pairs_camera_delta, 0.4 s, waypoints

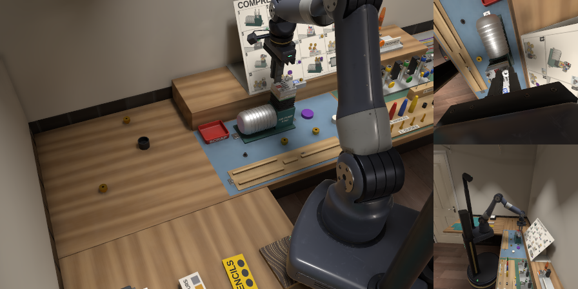R 183 -211 1315, -1 71 71, -39 -65 65, 15. Base. Camera 964, 1 -71 -71

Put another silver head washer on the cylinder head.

position x=+0 y=+4 z=+3 grip=-15 | base forward=+0 left=+0 turn_left=+0.0
